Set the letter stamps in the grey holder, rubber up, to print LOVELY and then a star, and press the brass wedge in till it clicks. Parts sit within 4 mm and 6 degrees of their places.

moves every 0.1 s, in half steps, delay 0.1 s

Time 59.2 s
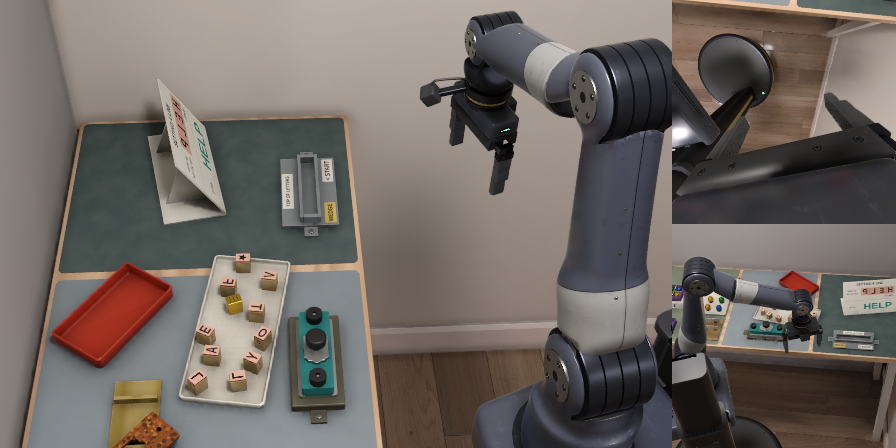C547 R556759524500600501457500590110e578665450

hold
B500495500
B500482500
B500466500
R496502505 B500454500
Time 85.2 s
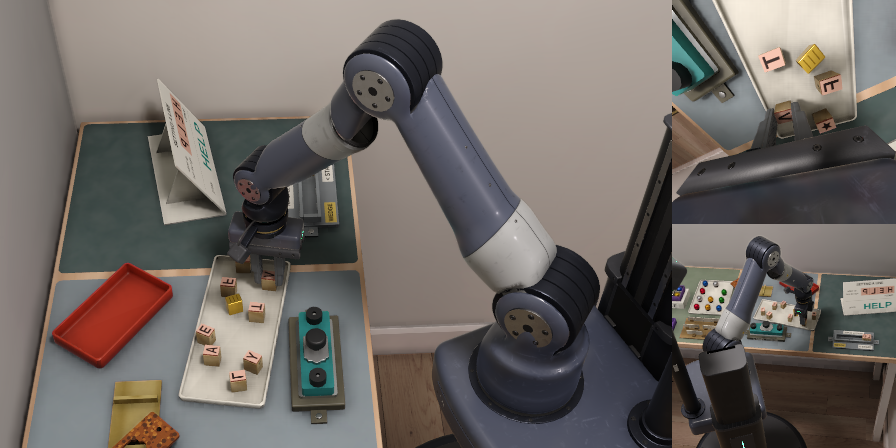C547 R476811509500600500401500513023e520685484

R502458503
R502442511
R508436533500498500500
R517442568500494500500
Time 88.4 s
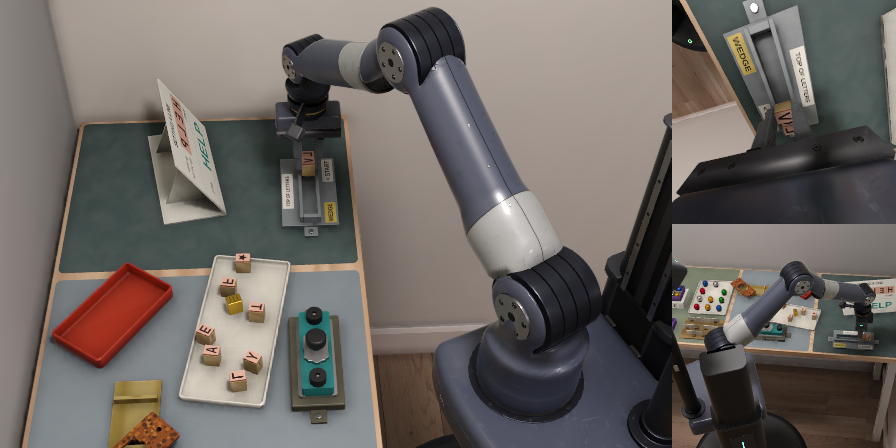C547 R491806573500600501400500492023e531700515

R500516500
R502514499
R502508499
hold
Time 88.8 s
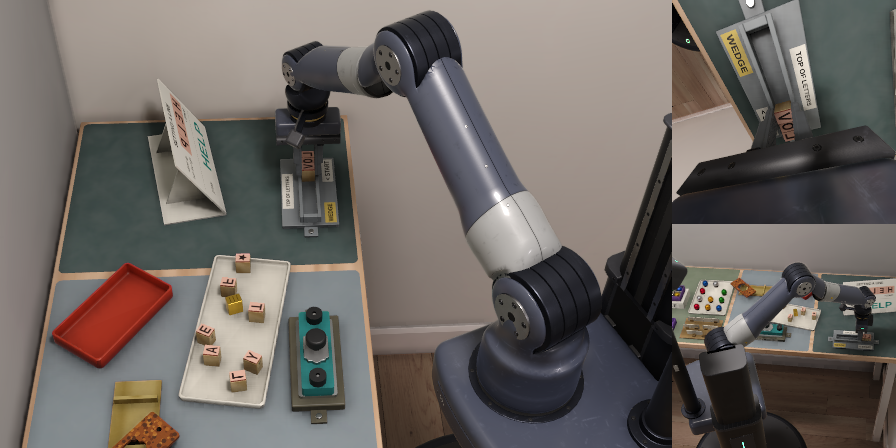C547 R491810573500600501400500492023e530702516

R499500498
hold
hold
R502500499500500500511
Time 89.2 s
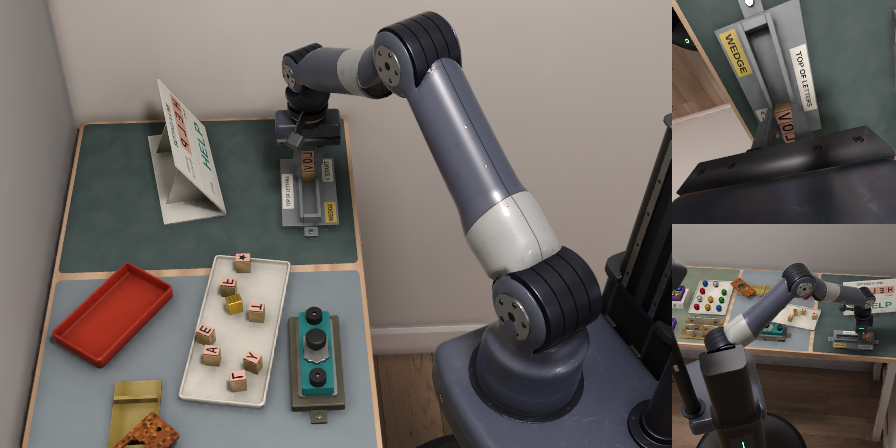C547 R491810573500600501400500492023e530703516

hold
hold
hold
R501496497
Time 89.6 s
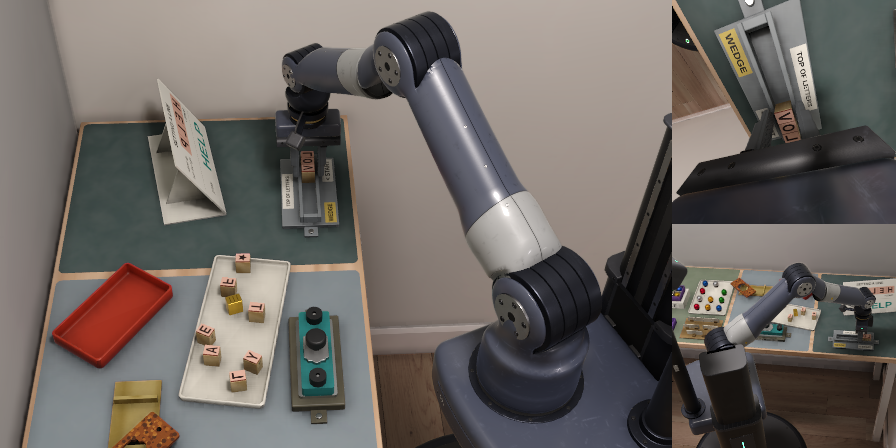C547 R491811573500600501400500492034e530703516

R501482497
R498468494
R492456477500502500500
R482452452500504500500
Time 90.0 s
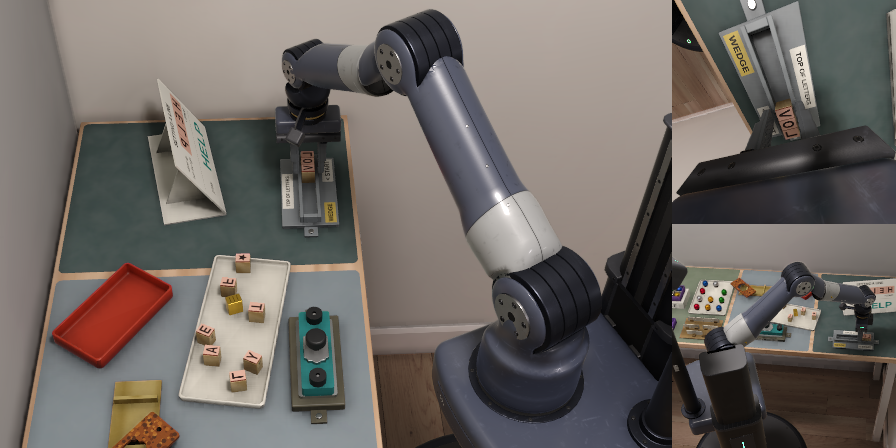C547 R491807573500600501400500492034e530701515

R469456422500508500500
R459464400500512500500
R455472388500514500500
R456480385500518500500
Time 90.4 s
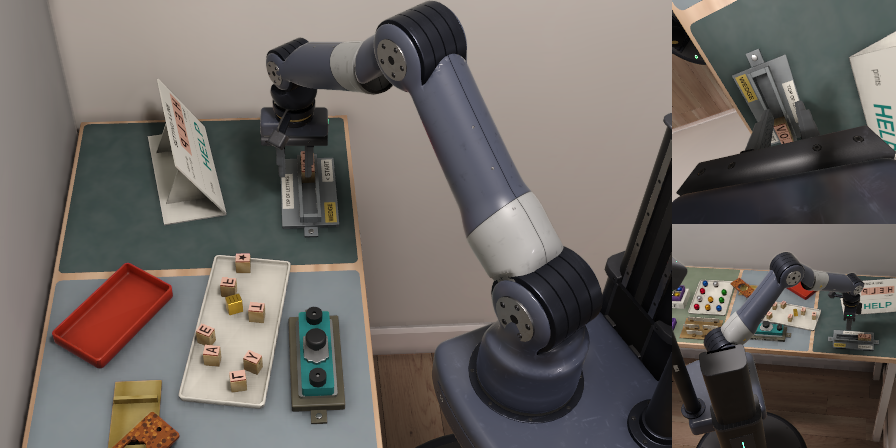C547 R484798557500600501400500498034e529691504

R455488388500520500500
R453490384499522498500
R453494384497522499500
R454498386498522501500
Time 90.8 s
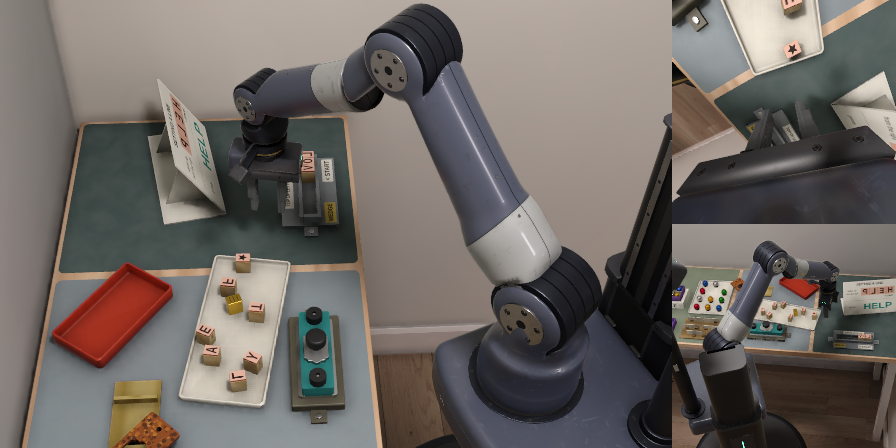C547 R474795532500600501401500513034e526684490

R454502386498524501500
R455506388500524500500
R454512386500520500500
R455518388498518501500
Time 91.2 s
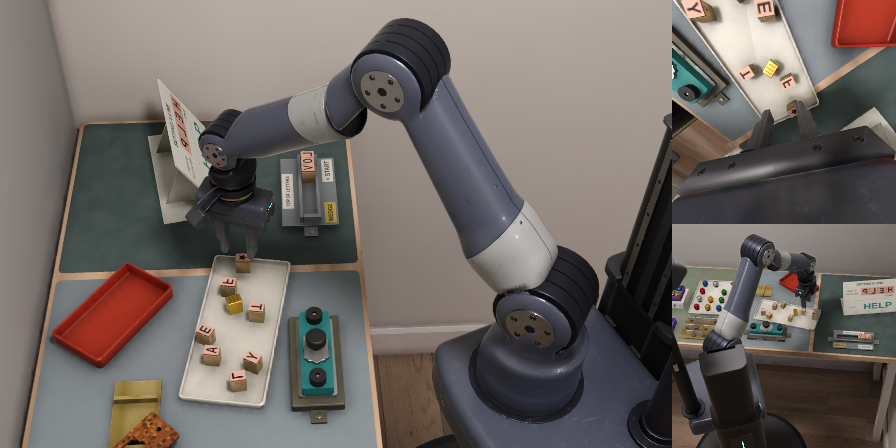C547 R464796507500600501405500530034e521682478

R460526399498516501500
R469532419498512501500
R480532449
R489528473500504500500
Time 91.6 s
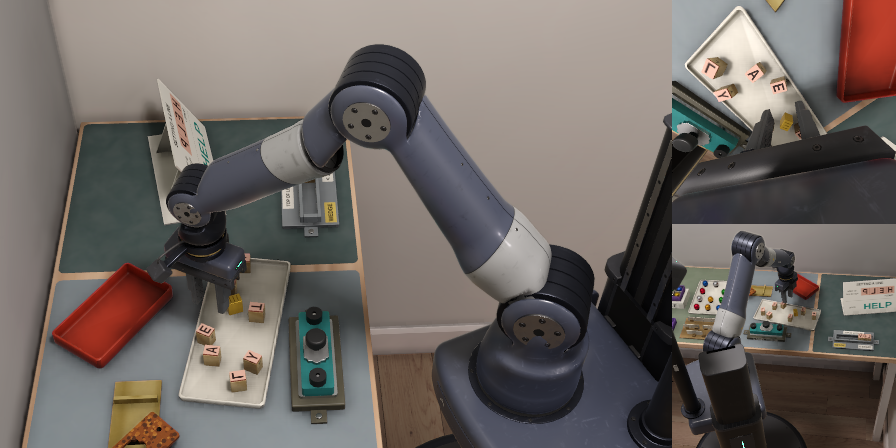C547 R455801485500600501409500541034e514684469

R496516491
hold
hold
hold
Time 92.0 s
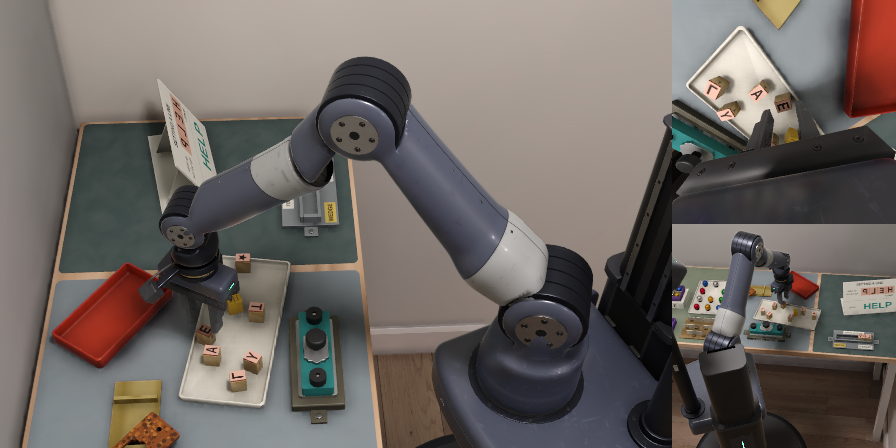C547 R453805481500600501410500543034e511687468

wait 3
R502500503
hold
hold
R502498499
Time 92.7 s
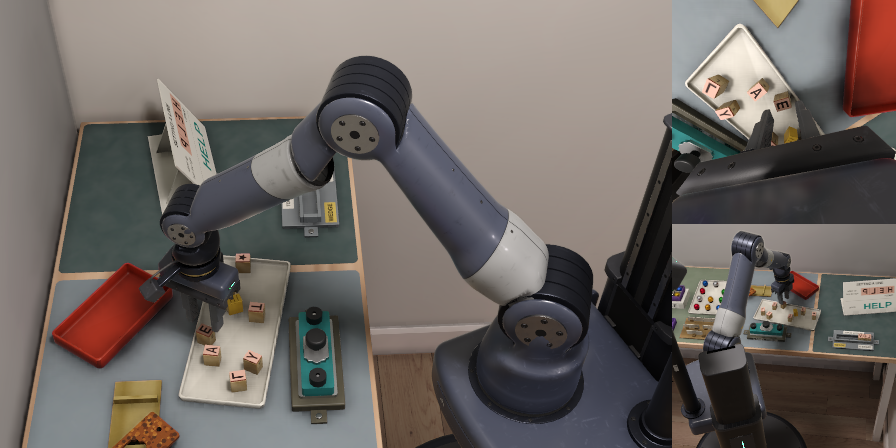C547 R454805482500600500410500543034e511687468

hold
R502504499
R501512497497498499500
R501520497
R502522499
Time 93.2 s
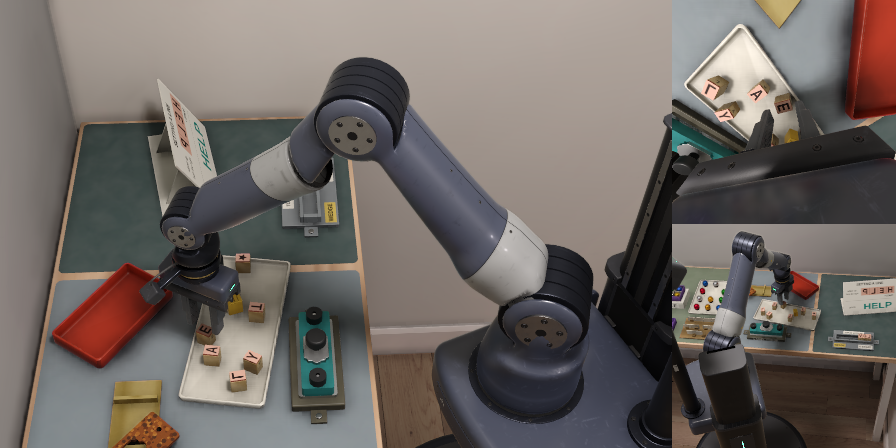C547 R453807482500600499409500542034e511687468

R503520501
R503514501
R502508499
hold
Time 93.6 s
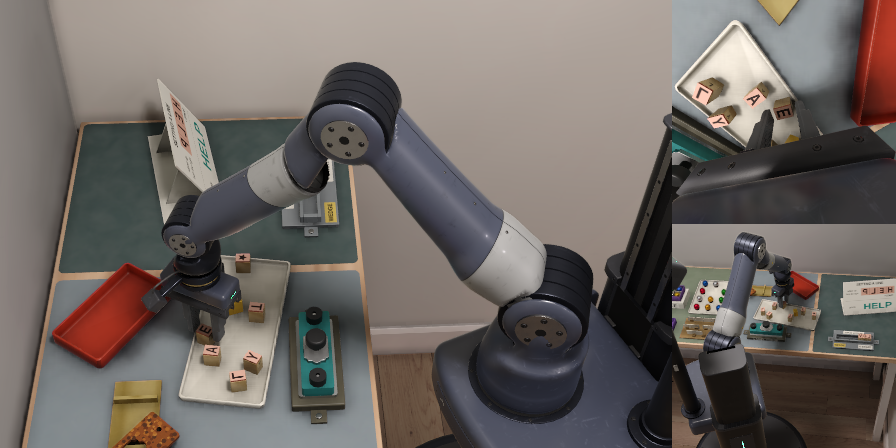C547 R454811482500600499409501542034e508690469

hold
R501498502
hold
R500498500500500500482
hold
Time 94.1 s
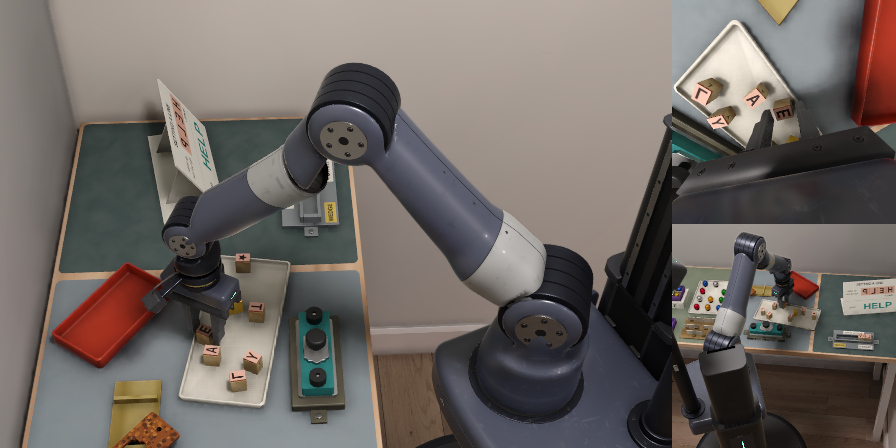C547 R454811482500600499409501542034e508690469

hold
R503500501
hold
hold
R502490499500500500490
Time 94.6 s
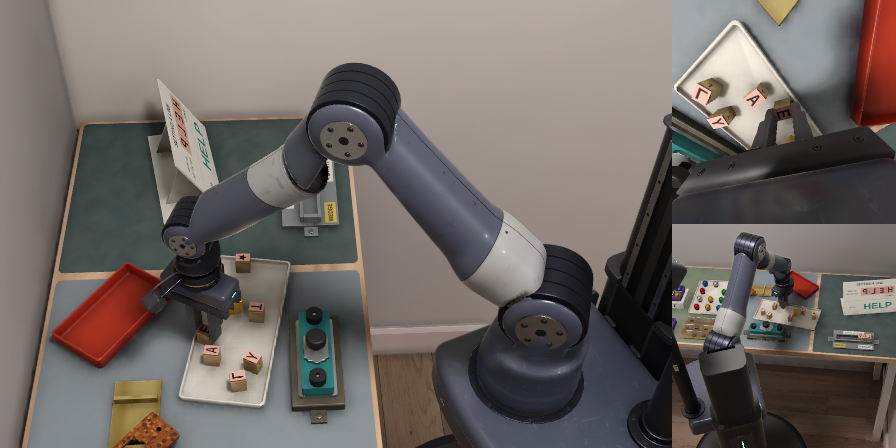C547 R454811482500600499409501542023e508690469

R502472499
R503456505500504500500
R506444513500508500500
R516442535500522500500
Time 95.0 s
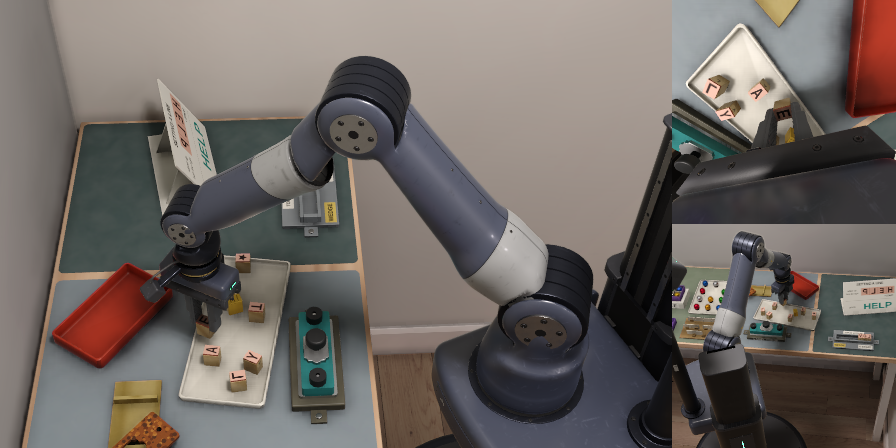C547 R454805482500600499410501544023e511687468

R530448569500544500500
R542460595500566500500
R547470606502586499500
R551478611502598499500
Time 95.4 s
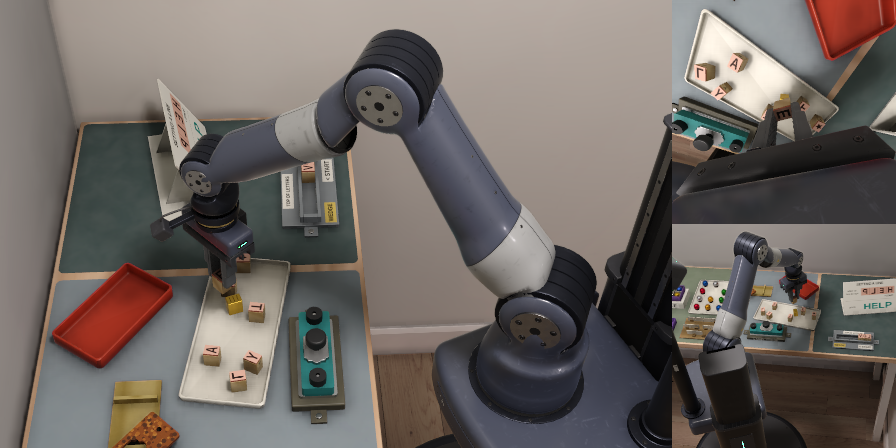C547 R461794498500600499434501575023e519681473

R549484612502602499500
R550490613502604499500
R551494615502604499500
R551498615502604499500
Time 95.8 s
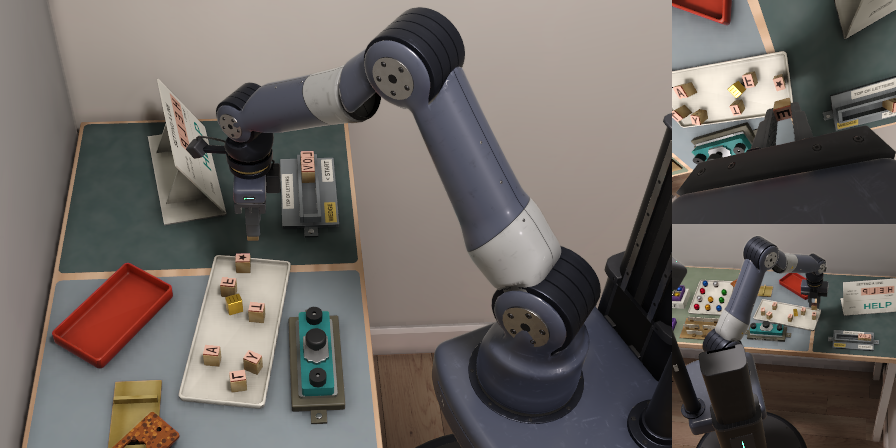C547 R472791523500600500506500600023e526681484

R550502613502604499500
R549508612502602499500
R550512613502604499500
R546520604503596501500
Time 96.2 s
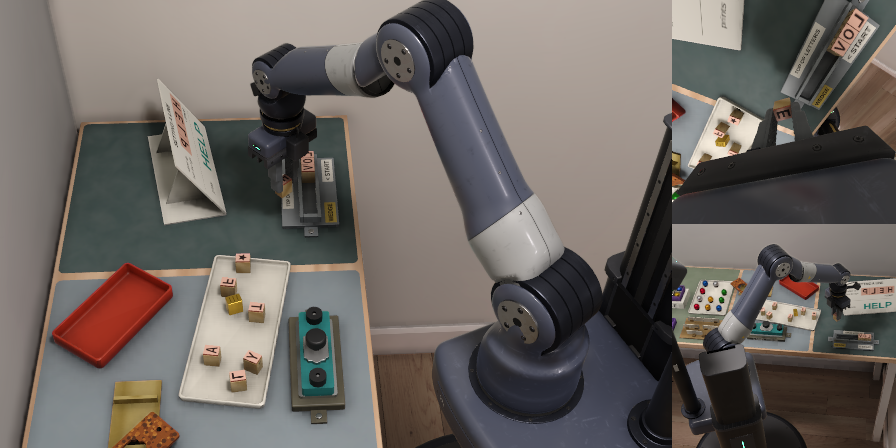C547 R483792549500600500575500566023e530685497

R540528591501586502500
R532532568500566500500
R519532538502544499500
R507524514502522499500
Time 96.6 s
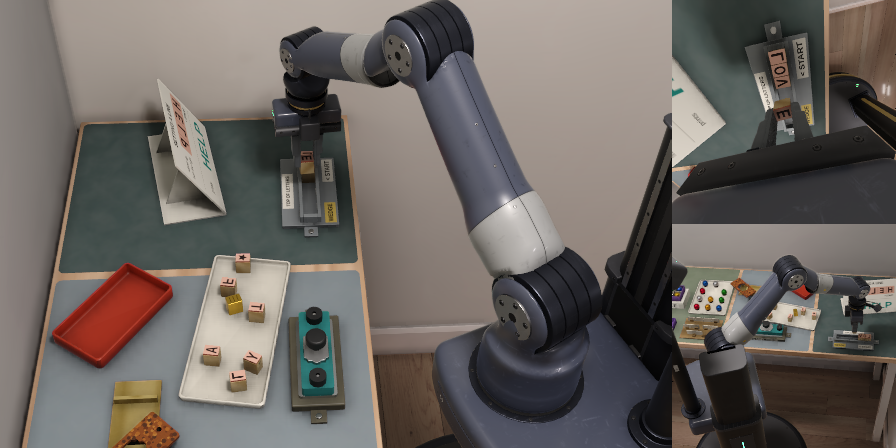C547 R491799567500600500599500514023e532693509

R502510503502508499500
hold
R501498497501500502500
hold
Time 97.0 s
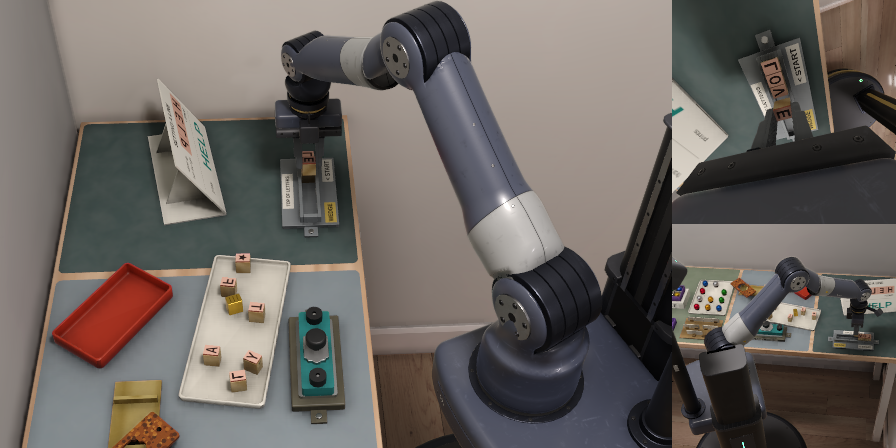C547 R491801568500600501600500507023e532695511

hold
R500504500
R498512501
R500518500
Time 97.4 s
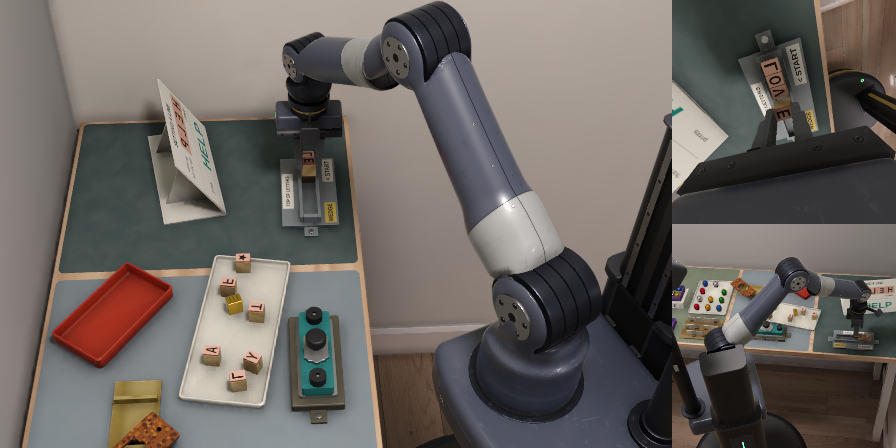C547 R491802568500600501600500507023e532695511

R499520498
R501518497
R500516500
R500516500
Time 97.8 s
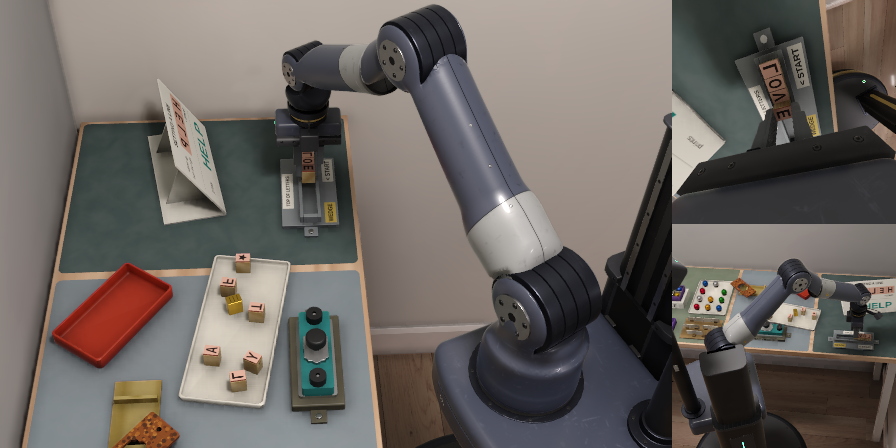C547 R491806568500600501600500507023e531698512

R500516500
R502514499
R502510499
hold
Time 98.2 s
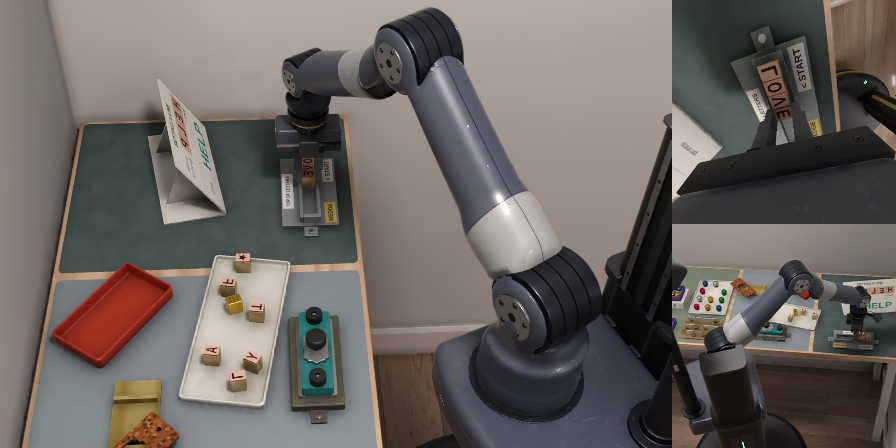C547 R491810569500600501600500507023e530700514

R500500500
hold
hold
R500500500501500502511
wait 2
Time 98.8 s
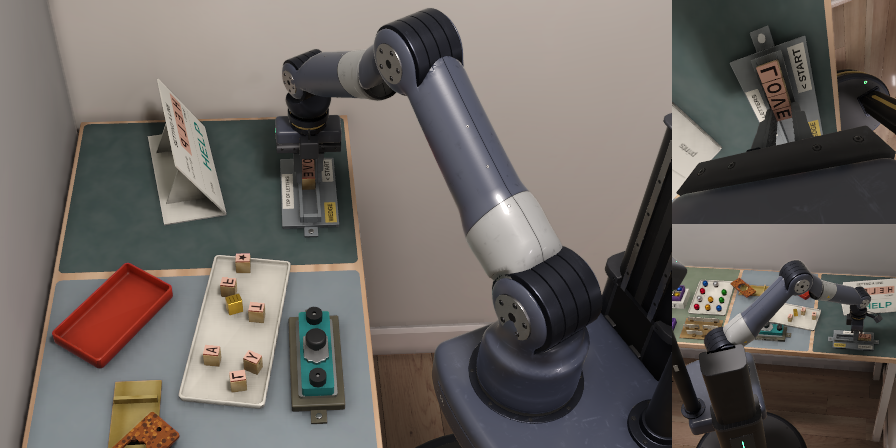C547 R491810569499600501600501507025e530700514

hold
R501488497
R501472497500498500500
R499450484500490500500
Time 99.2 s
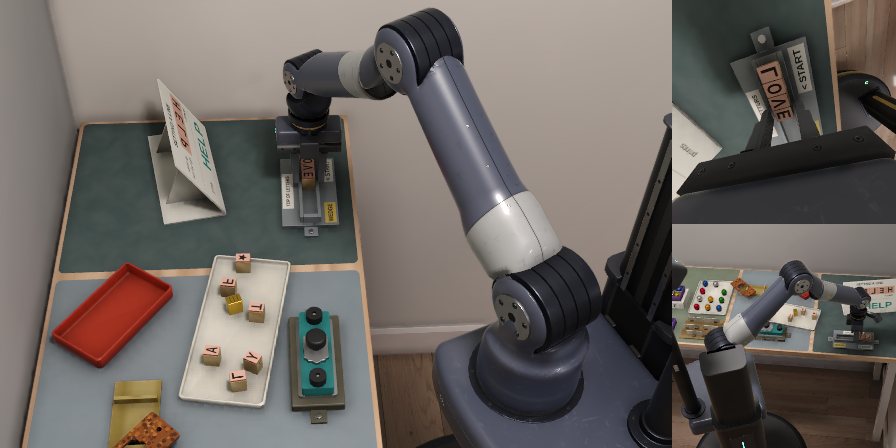C547 R491810569499600501600501507034e530699514

R493432461500476500500
R485430431500454500500
R478442404500430500500
R477454388500412500500
